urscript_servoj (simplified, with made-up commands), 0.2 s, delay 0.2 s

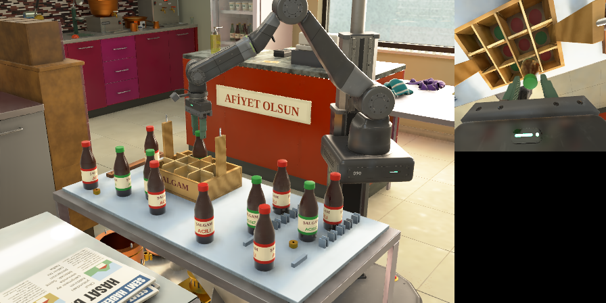R joints 88 50 66 0 63 -28, 19 -604 184, 0 0 -100, -86 -51 0, 43. Torso joints 499. Base. Camera 1703 -574 724, -94 4 -34, 5 100 -2
servoj([1.5297, 0.8762, 1.1553, -0.0022, 1.1069, -0.4893])
rq_move(156)
set_torso([0.499])
set_base([0.000, 0.000, 0.0000])

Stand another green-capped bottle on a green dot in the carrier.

servoj([1.5087, 0.7892, 1.1171, -0.0023, 1.2304, -0.4684])
set_base([0.000, 0.000, 0.0002])
